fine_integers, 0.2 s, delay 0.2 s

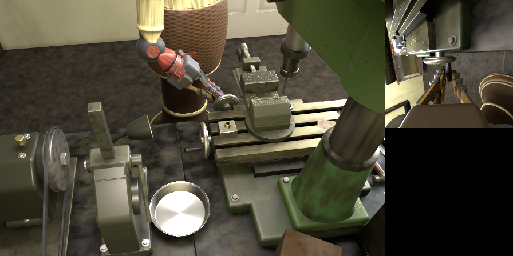R 489 57 38, 9 70 -71, 0 -71 -71, 15. Camera 1274 -130 797, -66 9 -75, 14 99 0
48924,5718,3765,-23570,503,-1069,1514

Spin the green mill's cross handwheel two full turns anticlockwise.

48944,5622,4551,-23564,500,-1083,1176
